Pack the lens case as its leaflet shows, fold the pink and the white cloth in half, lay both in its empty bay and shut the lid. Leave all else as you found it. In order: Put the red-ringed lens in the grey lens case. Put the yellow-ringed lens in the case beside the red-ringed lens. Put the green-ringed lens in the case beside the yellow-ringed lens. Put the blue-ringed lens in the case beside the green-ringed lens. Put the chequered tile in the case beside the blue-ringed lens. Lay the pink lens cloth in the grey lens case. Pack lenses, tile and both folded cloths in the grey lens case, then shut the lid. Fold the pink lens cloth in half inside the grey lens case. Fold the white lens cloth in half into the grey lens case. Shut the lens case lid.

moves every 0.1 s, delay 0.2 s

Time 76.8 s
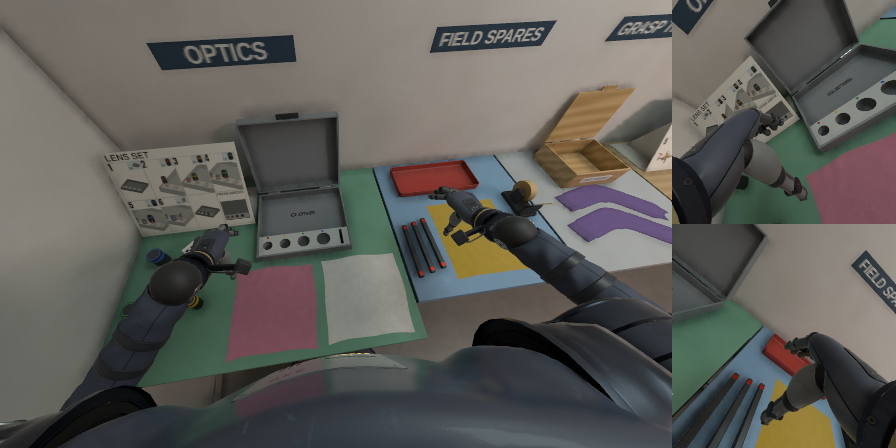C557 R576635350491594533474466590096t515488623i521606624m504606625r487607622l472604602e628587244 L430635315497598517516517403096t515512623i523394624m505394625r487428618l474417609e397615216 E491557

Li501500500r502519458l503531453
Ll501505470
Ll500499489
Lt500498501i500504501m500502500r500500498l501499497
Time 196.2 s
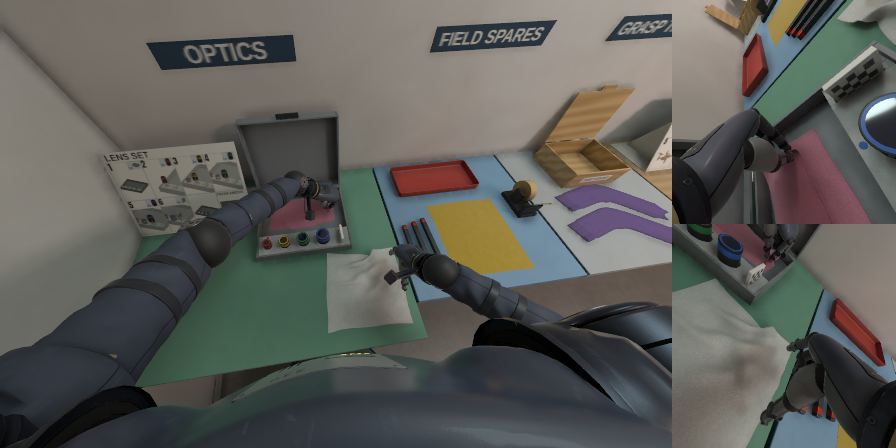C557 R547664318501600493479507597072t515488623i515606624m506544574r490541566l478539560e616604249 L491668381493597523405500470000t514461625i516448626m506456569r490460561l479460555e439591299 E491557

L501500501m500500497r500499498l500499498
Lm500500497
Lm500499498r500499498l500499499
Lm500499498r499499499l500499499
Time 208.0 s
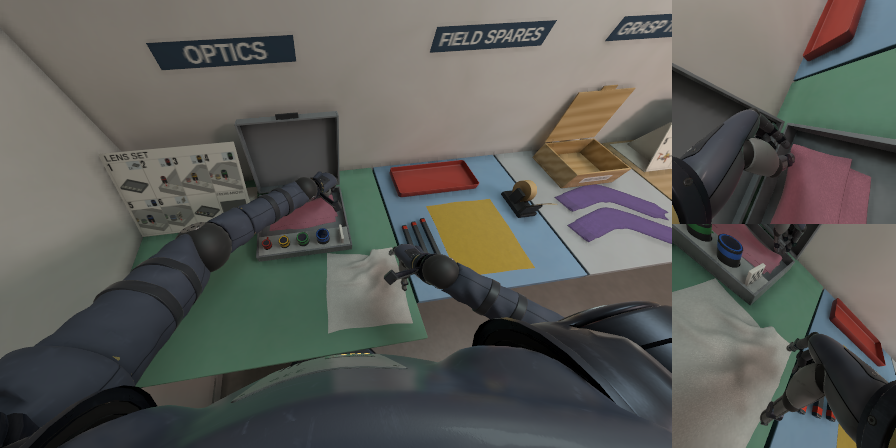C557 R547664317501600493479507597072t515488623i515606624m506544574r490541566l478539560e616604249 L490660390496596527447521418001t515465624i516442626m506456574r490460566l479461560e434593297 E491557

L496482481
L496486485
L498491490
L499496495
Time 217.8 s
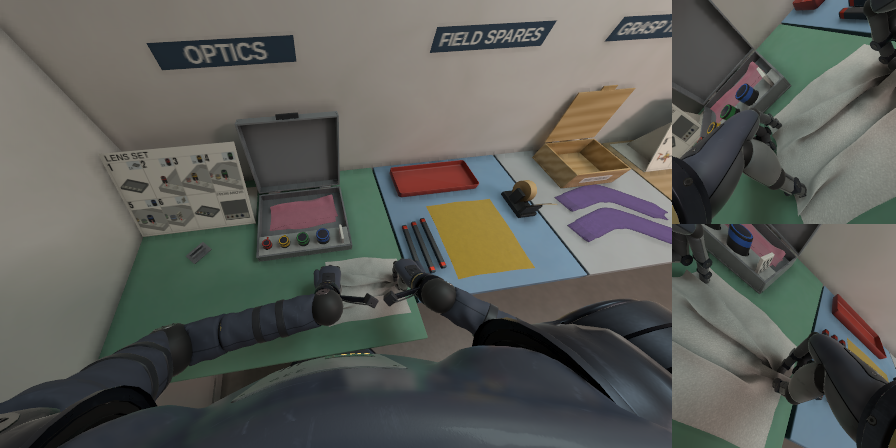C557 R547672311500600499481501598000t516533624i517553625m506543573r490541565l478539558e615605239 L498671305500600500502500400066t515509624i515398624m506456574r490460566l479461560e420622258 E491557

L500488500
L500492501
hold
L500499500
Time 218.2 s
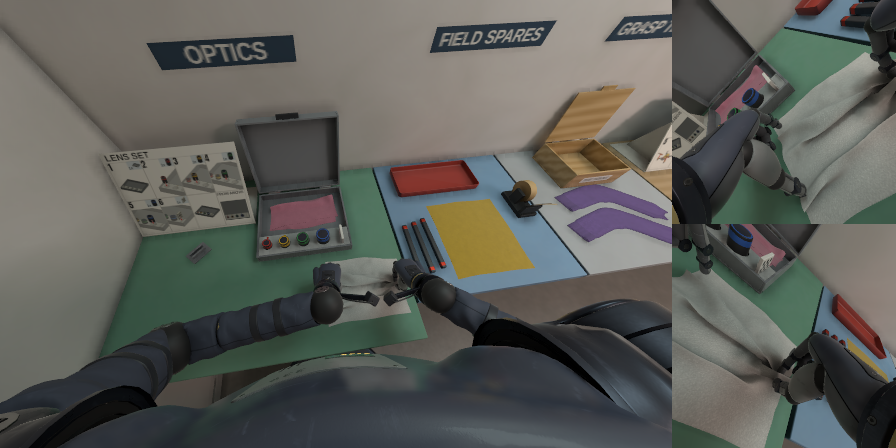C557 R547672311500600499481501598000t516533624i517553625m506543573r490541565l478539558e615605239 L498666305500600500502500400066t515509624i515398624m506456574r490460566l479461560e420622258 E491557

hold
hold
Lt500494501i500507501
L500501499t500487501i500508501
L500502498i500507500
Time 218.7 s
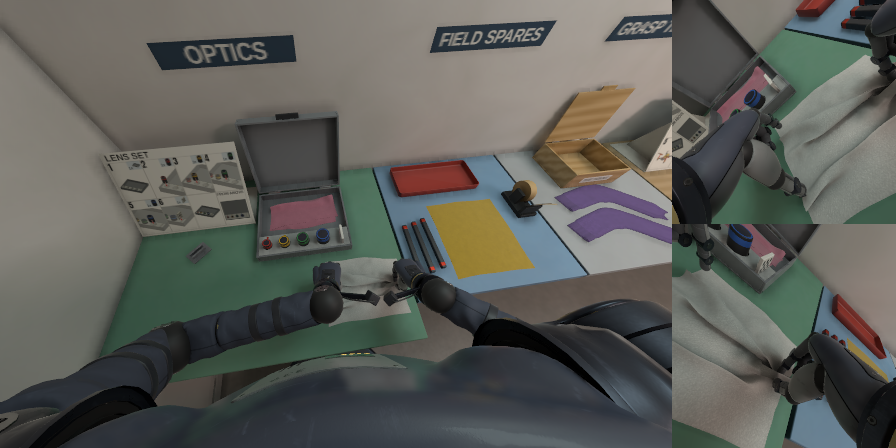C557 R547672311500600499481501598000t516533624i517553625m506543573r490541565l478539558e615605239 L498666305500600500502500400060t515505624i515402625m506456574r490460566l479461560e420622259 E491557

L500503497t500497500i500505500
L500503497t500498499i500505500
L500503496501500500500t500492500i500510501m500500499r500500499l500500499
L500503496t500499500i500502500m499500500r500500501l501500500
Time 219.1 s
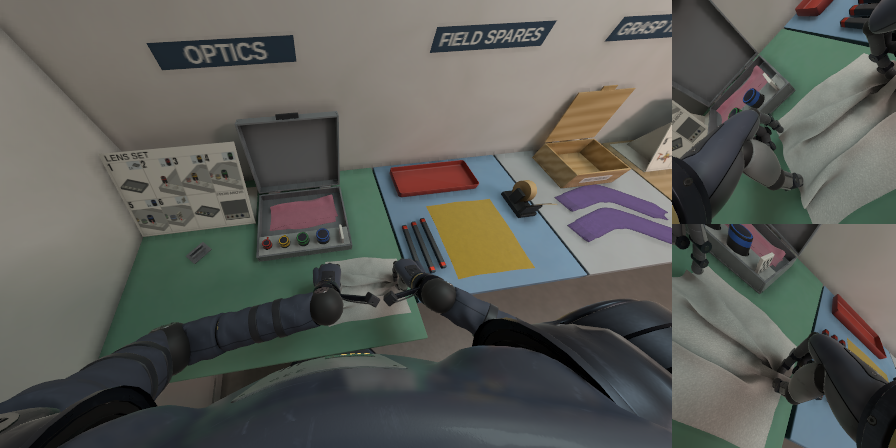C557 R547672311500600499481501598000t516533624i517553625m506543573r490541565l478539558e615605239 L498667304500600500502500400049t515497625i515409625m506456574r490460566l479461560e420622258 E491557

L500503496r500500501
L499504497m500500501
L499505497
L500506498
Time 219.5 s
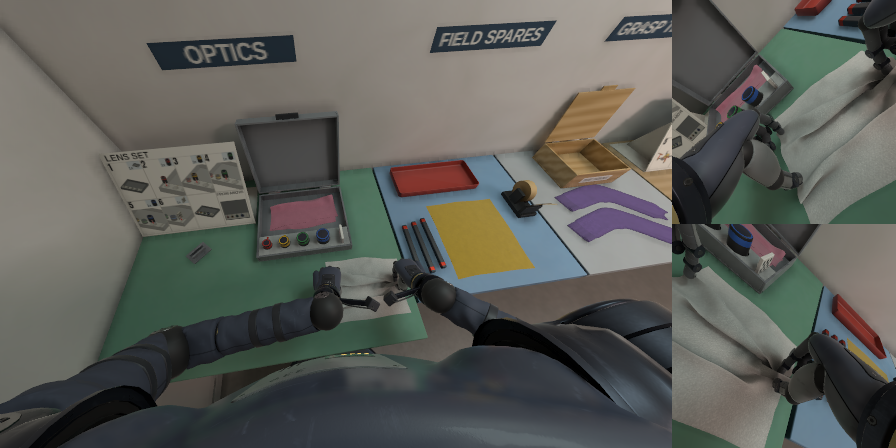C557 R547672311500600499481501598000t516533624i517553625m506543573r490541565l478539558e615605239 L497668302500600501502501400047t515496625i515411625m506456574r490460566l479461560e419622256 E491557

L501507499
L501508499e500500501
L500508500
L499506501
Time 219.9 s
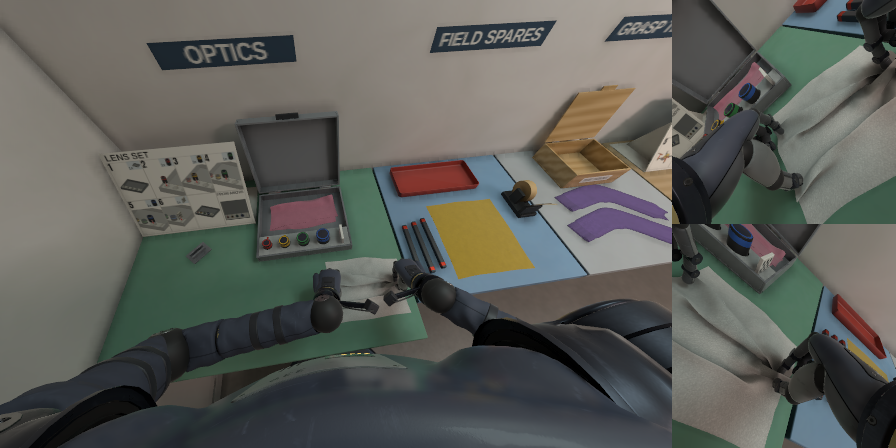C557 R547672311500600499481501598000t516533624i517553625m506543573r490541565l478539558e615605239 L498672302500600501502501400047t515496625i515411625m506456575r490460566l479461560e419623256 E491557

L500504500
hold
Lt500499500
L499503500501500500500
hold
Lt500498499
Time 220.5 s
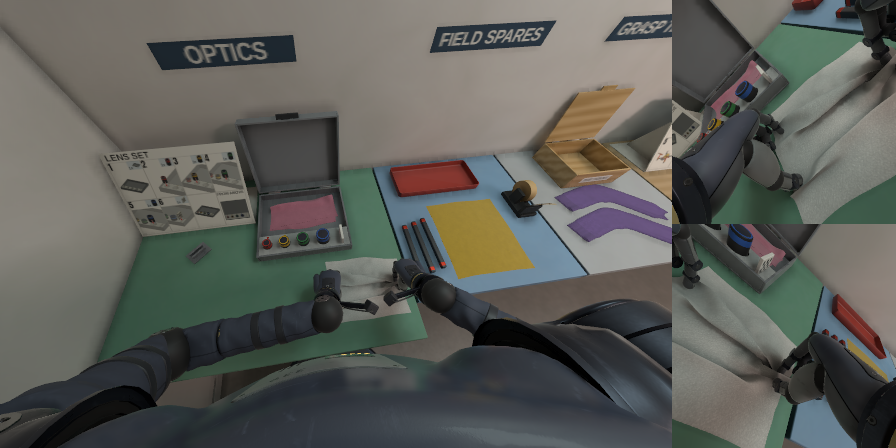C557 R547672311500600499481501598000t516533624i517553625m506543573r490541565l478539558e615605239 L498672302500600501502501400048t515497624i515411625m506456575r490460566l479461560e419623256 E491557

Lt500496500i500505500
Lt500488500i500513500
Lt500486500
Lt500497500i500503500
Lt501482499i501514498m500500498r500500498l500500499
Lt502467495i503529494m500500497r500500497l500500497
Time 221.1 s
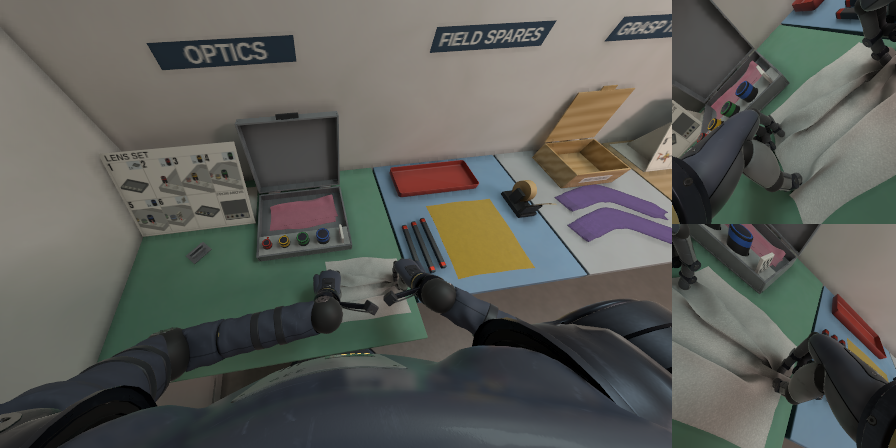C557 R547672311500600500481500598000t516533624i517554625m506543573r490541565l478539558e615605239 L498672302500600501502501400040t515493624i515419625m506456575r490460566l479461560e419623256 E491557

Lt504455489i505538488m500500497
Lt504458487i504529488m500500497r500500497l500500497
Lt502482494i501512496m500500497r500500497
Lt501491498i499505500m500500497r500500497l501499498
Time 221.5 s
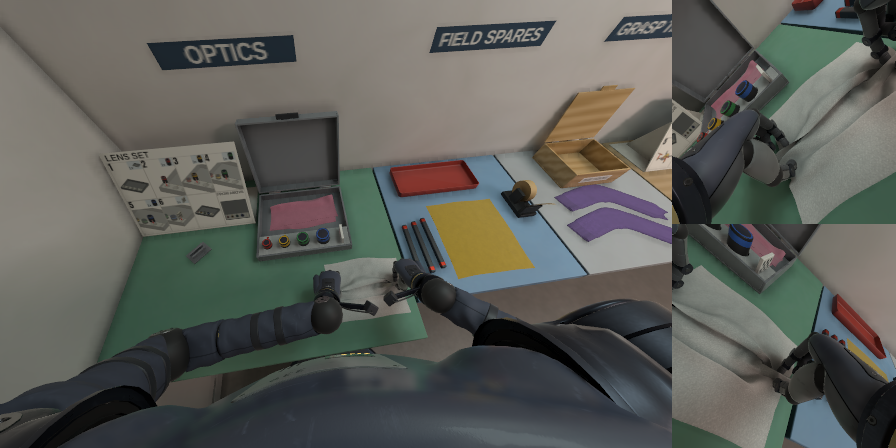C557 R547672311500600499481501598001t516533624i517554625m506543573r490541565l478539558e615605239 L497673302500600501502501400000t517463620i519448619m506456571r490460563l479461556e419623256 E491557

Lt500497500i498499502m500500497r500500497l501499498
Lt500499501i498497502m500500497l500499498
Lt500500501i499496502m500500497r500499497l500500498
Lt500502501i499496502m500500497l500500498
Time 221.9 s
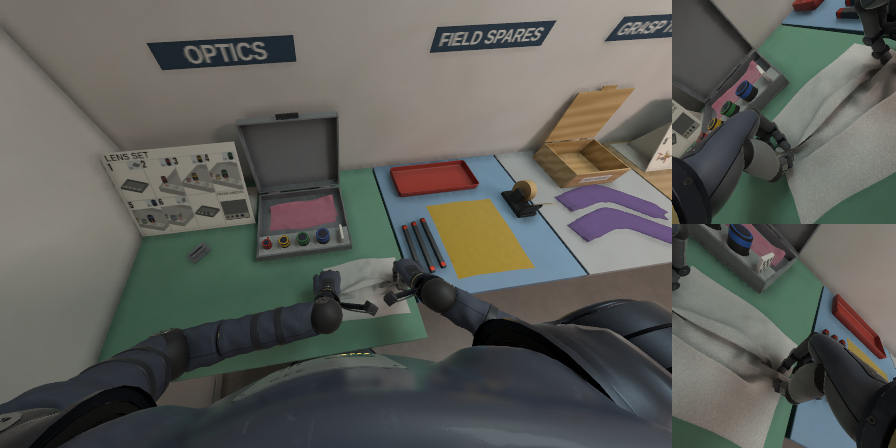C557 R547672311500600499481500598000t516533624i517554625m506543573r490541565l478539558e615605239 L497673302500600501502501400000t516464621i517447622m506456567r491460559l479459554e419623256 E491557

Lt499503501i499497502m500499499r499499499l500499499
Lt499504502i499497502m500500501r499499501l500500501
Li499496502m500500503r500500502l500501502
L500502500m500500504r500500503l500501503
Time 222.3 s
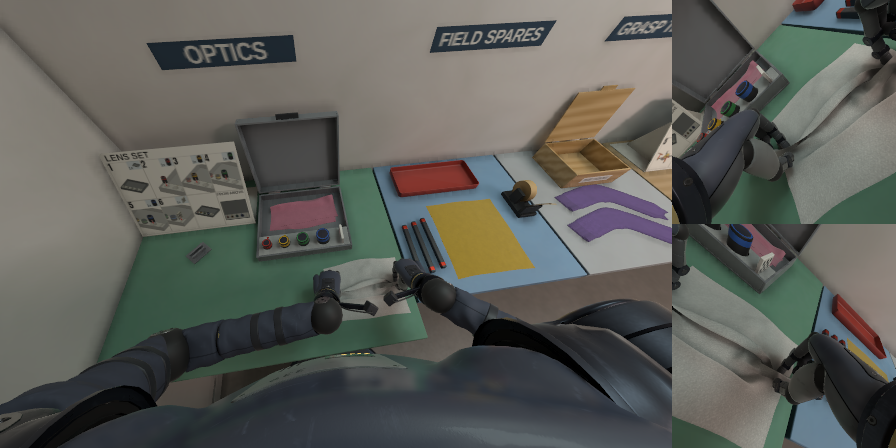C557 R547672311500600499481501598000t516533624i517554625m506543573r490541565l478539558e615605239 L497673302500600501502501400000t516464622i516445623m506456565r490459558l479459552e419623256 E491557

Lm500500504r500500503l500501503
Lr500500503
Lm500500502l501500502
Rt499501500i500498500 Lt500502501i500498501m500500502r500500502
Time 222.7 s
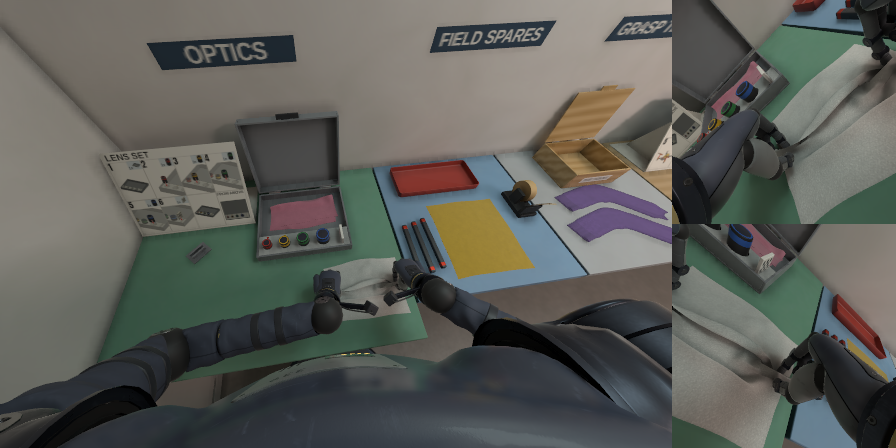C557 R547672311500600499481501598001t516533624i517554625m506543573r490541565l478539558e615605239 L498672302500600502502502400000t515464623i516444624m506456570r490459562l479460556e419623256 E491557

Rt500506499i501494499m500500499r500500499 Lt500498500i500502500m500500501r500500501
Rt500510498i501490497m500500497r500500497l501500498 Lt501494498i501506498m500500497r500500497l500500498
Rt500510497i501490496 L500502500t501493498i501507498r500500497
Rt500511497m500500497r500500497l501501498 Li501507498m500500497r500500497l500500498
Rm500500497r499500497l500500498 L500501500m500500497r500500497l501499498
